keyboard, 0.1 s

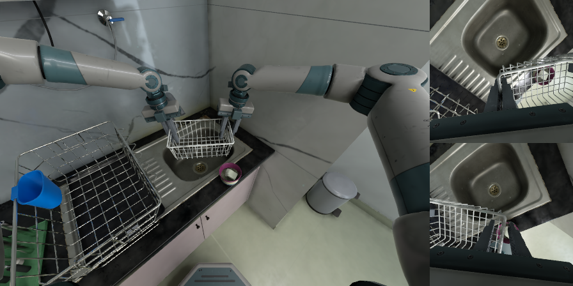R 51 469 496, -18 98 -1, 98 18 8, 36. L -172 472 474, 17 98 -6, 98 -16 8, 5. Base. Head 0 46. Camera 1529, 0 72 69, 100 0 0

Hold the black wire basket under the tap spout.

L> x5
